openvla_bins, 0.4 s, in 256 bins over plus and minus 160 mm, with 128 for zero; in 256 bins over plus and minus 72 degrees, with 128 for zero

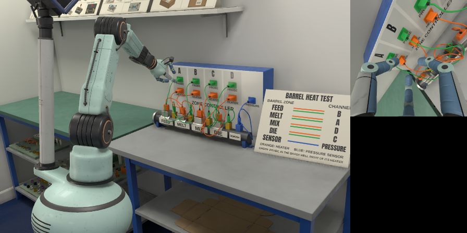R -18 -201 1804, 60 35 72, -30 93 -20, 47, tips 0 -32 147, 27 15 146, -27 16 147. Base. Camera 1443, -7 -95 -30

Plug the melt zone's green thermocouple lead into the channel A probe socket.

161 155 56 121 138 131 94 128 126 128 130 129 128 126 129 128 128 128 128
